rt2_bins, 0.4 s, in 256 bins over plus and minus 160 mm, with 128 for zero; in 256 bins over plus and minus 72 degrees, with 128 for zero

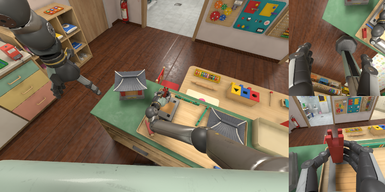R 657 -120 94, 85 -41 -33, -44 -90 -2, 26, tips 0 -23 144, 23 21 146, 0 21 146, -23 22 146. L 404 270 443, 0 0 -100, 0 -100 0, 126, tips 0 76 145, 23 -74 147, 0 -74 147, -23 -74 147. Base. Head 2 55. Camera 126 4 832, 56 2 -83, 4 -100 0

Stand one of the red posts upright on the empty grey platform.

0 128 128 120 128 128 128 232 128 128 128 128 128 128 128 128 128 128 128 128 128 128 128 128 128 128 0 128 128 128 128 128 128 128 128 128 128 128 128 128 128 128 128 128
